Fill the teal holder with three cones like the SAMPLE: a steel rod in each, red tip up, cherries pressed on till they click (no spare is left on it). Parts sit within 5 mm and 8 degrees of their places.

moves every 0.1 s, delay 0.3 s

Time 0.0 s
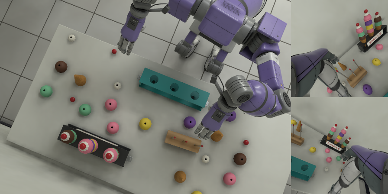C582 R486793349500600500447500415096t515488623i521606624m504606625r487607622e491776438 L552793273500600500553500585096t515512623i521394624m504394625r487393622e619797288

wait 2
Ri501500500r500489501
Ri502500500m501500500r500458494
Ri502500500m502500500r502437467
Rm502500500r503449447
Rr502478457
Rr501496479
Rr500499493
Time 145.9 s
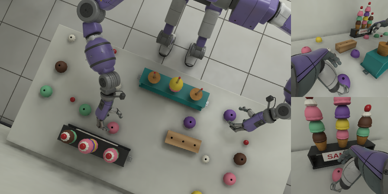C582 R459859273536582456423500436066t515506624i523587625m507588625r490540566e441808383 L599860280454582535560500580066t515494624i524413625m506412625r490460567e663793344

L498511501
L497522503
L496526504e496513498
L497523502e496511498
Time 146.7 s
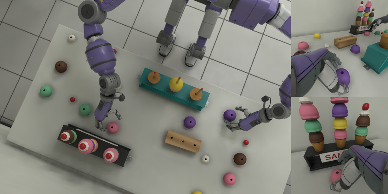C582 R458859273535582455422500438066t515506624i523587625m507588625r490540566e442809382 L597870282454582535560500580066t515494624i524413625m506412625r490460567e662798343

hold
Lt500495500i500506500m500505500
hold
Lt500495500i500506500m500505500
Lt500495500i500505500m500505500
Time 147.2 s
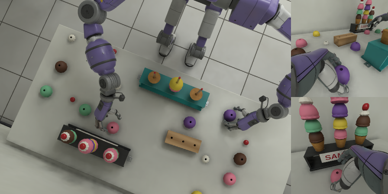C582 R458859273535582455422500438066t515506624i523587625m507588625r490540566e442809382 L597874282454582535560500580066t515494624i524413625m506412625r490460567e661801343

Li500505500m500505500
Lt500496500i500505500m500505500
Lt500498500i500501500m500501500
Lt500493500i499501500m500502500r500500498
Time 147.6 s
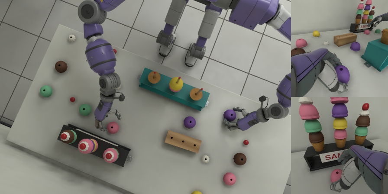C582 R458859273535582455422500438066t515506624i523587625m507588625r490540566e442809382 L597874282454582535560500580054t515488624i524420625m506418625r490460567e661801343

Lt500488499i499503500m500503499r500500497
Lt500488499i499505500m500504499r500500497
L500492499t500488498i500507499m500506498r500500497
L499478499m500507499r500500497
L493466497499502500500r500500497
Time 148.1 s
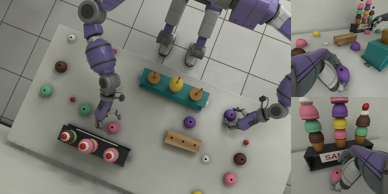C582 R458859273535582455422500438066t515506624i523587625m507588625r490540566e442809382 L597874282454582535560500580051t515487625i524421625m506420625r490460565e661801343

L484460494500505500500t501488499r500500497
L473459491500508500500
L465461488500510500500t501487499r500499497
L461463489500511500500
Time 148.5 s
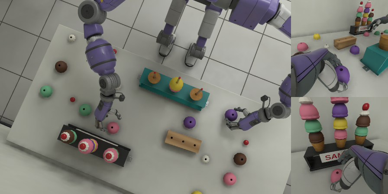C582 R458859273535582455422500438066t515506624i523587625m507588625r490540566e442809382 L596866282455582535561500579050t515487624i524423625m506420625r490460561e662796343

L461464490500511500500
L460462493500512500500r500499499e475510473
L461462496500512500500e474504472
L461461499500512501500
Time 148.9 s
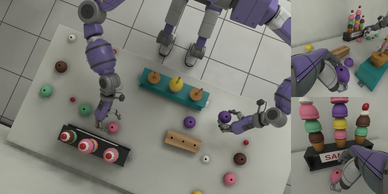C582 R458859273535582455422500438066t515506624i523587625m507588625r490540566e442809382 L583850278460582540571500570050t515487624i524423625m506420625r490459558e657799337

L461461503500512501500r500499499
L462461508500511500500
L463461511500511500500
L465462515500511500500
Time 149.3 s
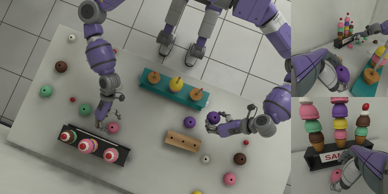C582 R458859273535582455422500438066t515506624i523587625m507588625r490540566e442809382 L567834276467582547582500557050t515486624i524422625m506420625r490458557e646802326

L466461518500512500500
L468462521500512500500
L469462524501512501500e475486484
L470463527501511501500
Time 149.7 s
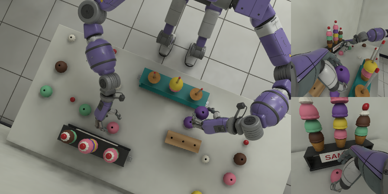C582 R458859273535582455422500438066t515506624i523587625m507588625r490540566e442809382 L552818281476582551590500543050t515486624i524422625m506420625r490457556e635801316

L472464529500511500500
L475467528500511500500
L479473524500509500500
L487483516500506500500
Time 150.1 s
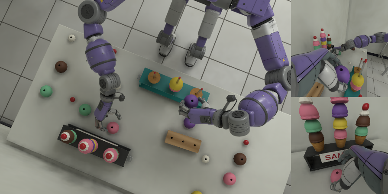C582 R458859272535582455422500438066t515506624i523587625m507588625r490540566e442809382 L539802291484582555596500527050t515486624i524422625m506420625r490457556e624795309

L494492507
hold
L500500500501500501500
hold
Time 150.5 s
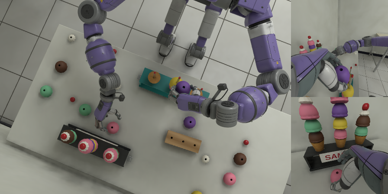C582 R458859273535582455422500438066t515506624i523587625m507588625r490540566e442809382 L531791301492582556599500514050t515486624i524422625m506420625r490457556e614791306

Lt502487499
L500501505
L498502516
L497503524
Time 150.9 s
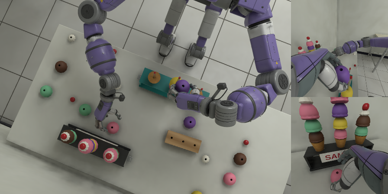C582 R458859273535582455422500438066t515506624i523587625m507588625r490540566e442809382 L530790302492582557599500514050t515486624i524422625m506420625r490457556e614791306

L496503526
L497503519
L499505509
L500506502
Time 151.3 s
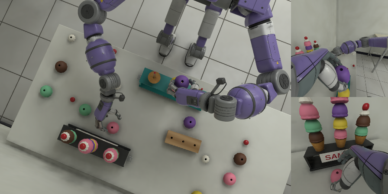C582 R458859273535582455422500438066t515506624i523587625m507588625r490540566e442809382 L530791308492582557599500514050t516486625i524422625m506420625r490457556e616792306

L500506500
L500506500
L500505500
L500504500
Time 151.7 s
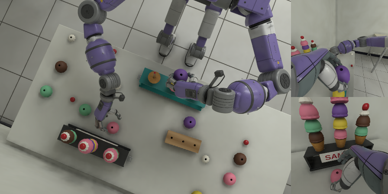C582 R458859273535582455422500438066t515506624i523587625m507588625r490540566e442809382 L529793313492582557599500514050t516486625i524422625m506420625r490457556e617794307

hold
hold
hold
L499509501t500488499
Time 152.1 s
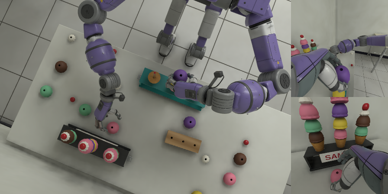C582 R458859273535582455422500438066t515506624i523587625m507588625r490540566e442809382 L529795313492582557599500514050t516486625i524422625m506420625r490457556e617795307

L497520501e504507503
L498531501
L500538500
L501542500
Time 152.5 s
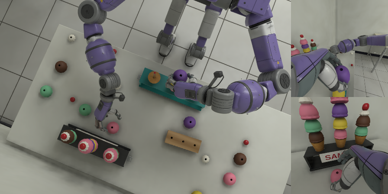C582 R458859273535582455422500438066t515506624i523587625m507588625r490540566e442809382 L529796313492582557599500514050t516486625i524422625m506420625r490457556e618796307

L500539500
L499530500
L500520500t500490499i499504500m500504499
L500510500t500497500i500501500m500502500
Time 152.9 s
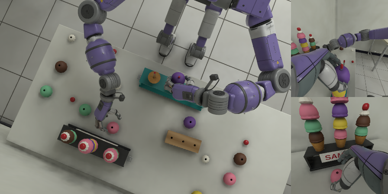C582 R458859273535582455422500438066t515506624i523587625m507588625r490540566e442809382 L529811313492582557599500514050t516487625i524422625m506420625r490457556e621802310

Lt500501500i500499500m500499500
Lt500501500i500499500m500499500
Lt500502500i500498500m500498500
Lt500502500i500498500m500498500
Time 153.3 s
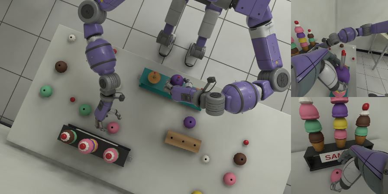C582 R458859273535582455422500438066t515506624i523587625m507588625r490540566e442809382 L528821313492582557599500514051t516487625i524422625m506420625r490457556e622807312

Lt500504500i500494500m500495500r500501502
Li500495500m500497500r500501505
Lm500498500r500501505
Lt499500500r500501506
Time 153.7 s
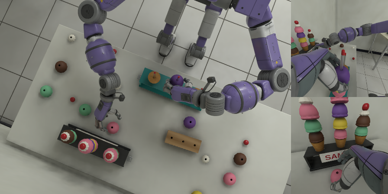C582 R458859273535582455422500438066t515506624i523587625m507588625r490540566e442809382 L528821313492582557599500514055t516489625i524420625m506418625r490457556e622807312

Lr500501505
Lr500501504
hold
hold
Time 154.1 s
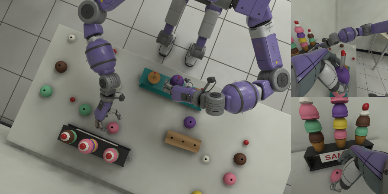C582 R458859273535582455422500438066t515506624i523587625m507588625r490540566e442809382 L528820313492582557599500514062t516492625i524415625m506415625r490459562e622807312

Lr500500501
hold
hold
R494501497500501500500 L502494486
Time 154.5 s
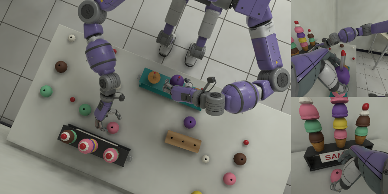C582 R458859273535582455422500438066t515506624i523587625m507588625r490540566e442809382 L528820313492582557599500514062t515492625i524415625m506415625r490460565e622807312

R490502494 L505489471
R492501495 L509489460499497500500
L513496457497494499500t500499500i500503500m500503500
L519508457495489498500t500496500i500505500m500505500e510493501
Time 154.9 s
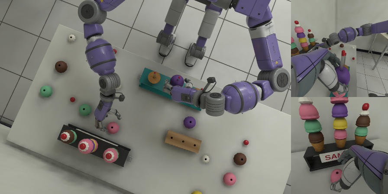C582 R457860272535582455421500438066t515506624i523587625m507588625r490540566e442809382 L529820311492582557599500514062t515492625i524415625m506415625r490460566e621806312

R500500500 L524520457493485498500m500505500e520497507
L525527460493482498500t500496500i500505500m500505500e523501510
L525528461493482497500t500496500
L526529460493482496500
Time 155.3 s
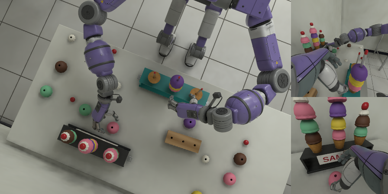C582 R455860271535582455421500439066t515506624i523587625m507588625r490540566e443809381 L534818293488584553597500522058t515491625i524418625m506417625r490460566e621803310

L525528461493482496500t500500499
L525529461493481496500t500495499i499503500m500503499r500500499
L524528461493482496500t500498500i500501500m500501500r500501500
L524528461494482495500t500496500i500502500m500502500r500500499
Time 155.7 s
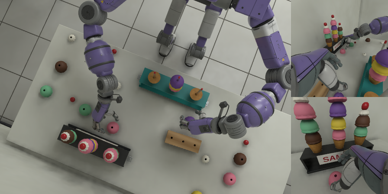C582 R455860271535582455421500439066t515506624i523587625m507588625r490540566e443809381 L544830276479589541589499546049t515486625i524422625m506422626r490460566e629804314

L525529460494482494500t500501500i500499500m500499500r500500501
L524529460494482494500t500501500m500499500
L523528461494482494500
L523528461495481494500e491502496
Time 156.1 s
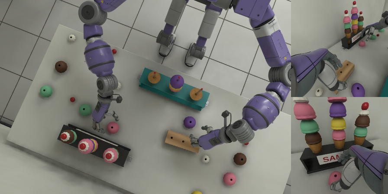C582 R455860271535582455421500439066t515506624i523587625m507588625r490540566e443809381 L554842259476593527574500568044t515483624i524424625m506424625r490460566e633805317

L522528461496482493500
L519524465496484494500
L515520473497487495500
L508510485498493497500
